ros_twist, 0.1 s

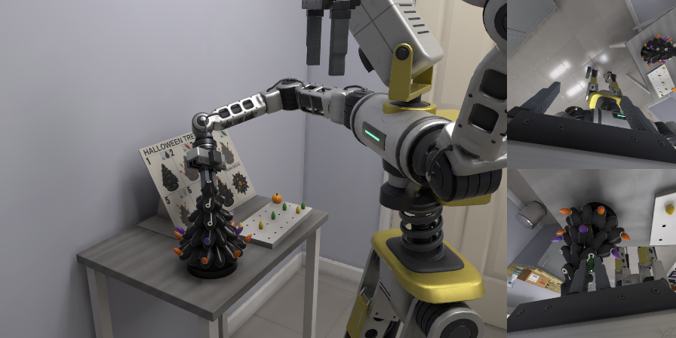R 436 -312 181, -4 64 -77, -72 -56 -42, 12. L 280 195 591, 0 0 -100, 0 -100 0, 110. Base. Camera 480 864 669, -13 -93 -34, -99 14 0

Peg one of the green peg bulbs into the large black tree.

right_twist: {linear: {x: -0.004, y: 0.024, z: -0.033}, angular: {x: 0.00, y: 0.00, z: 0.00}}
right_gripper: {position: 0.000}
left_twist: {linear: {x: 0.000, y: 0.000, z: 0.000}, angular: {x: 0.00, y: 0.00, z: 0.00}}
left_gripper: {position: 0.110}
cmd_vel: {linear: {x: 0.000, y: 0.000}, angular: {z: 0.00}}
